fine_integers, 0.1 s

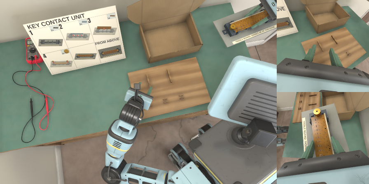R 509 -447 208, 14 64 -76, 98 -20 1, 53. L 535 158 155, 41 -65 -64, -84 -54 -1, 45. Base. Camera 352 329 1049, 20 -15 -97, -56 -83 1
50887,-44694,20845,-20129,-16438,-7581,5277,53510,15773,15498,22161,-12236,10390,4468,0,0,0

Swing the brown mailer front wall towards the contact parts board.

50740,-44741,21568,-20073,-16403,-7689,4295,53422,15872,15538,22152,-12231,10403,4468,118,442,31
